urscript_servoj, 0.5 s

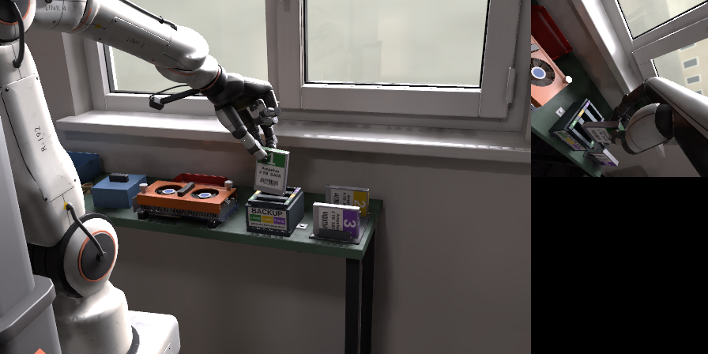R joints 13 -16 128 -46 30 5, 547 -186 191, 3 -46 -89, 99 -9 8, 9, tips 21 52 176, 34 82 178, 9 82 178, -14 61 79, -31 60 72. Torso joints 359. Base. Camera -539 -453 546, 91 22 -35, 22 -97 -4
servoj([0.2229, -0.2864, 2.2315, -0.8010, 0.5249, 0.0843])
rq_move(238)
set_thumb([0.021, 0.052, 0.176])
set_index([0.034, 0.082, 0.178])
set_middle([0.009, 0.082, 0.178])
set_ring([-0.014, 0.061, 0.079])
set_little([-0.031, 0.060, 0.072])
set_torso([0.359])
set_base([0.000, 0.000, 0.0000])

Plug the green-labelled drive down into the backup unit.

servoj([0.0973, -0.2692, 2.2754, -1.1874, 0.6223, 0.3941])
rq_move(255)
set_thumb([0.024, 0.078, 0.167])
set_index([0.032, 0.069, 0.173])
set_middle([0.008, 0.070, 0.172])
set_ring([-0.014, 0.062, 0.079])
set_base([0.000, 0.000, 0.0002])
